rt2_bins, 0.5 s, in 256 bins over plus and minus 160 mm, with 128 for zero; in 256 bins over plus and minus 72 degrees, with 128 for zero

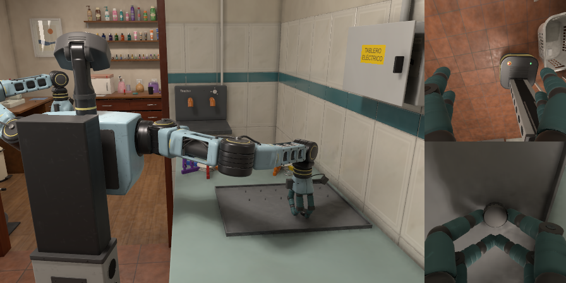R 132 -677 30, 0 0 -100, -97 -25 0, 22, tips 19 -19 129, 19 19 130, -19 5 126, -19 -5 126. L 406 282 226, 0 0 -100, 0 -100 0, 112, tips 19 66 131, 19 -66 131, -19 -66 131, -19 66 131. Base. Camera -914 -487 582, 95 10 -28, 10 -100 -1

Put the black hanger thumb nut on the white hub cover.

0 146 144 183 128 128 186 238 128 128 128 128 128 128 128 128 128 128 128 128 128 128 128 128 128 128 0 128 128 128 128 128 128 128 128 128 128 128 128 128 128 128
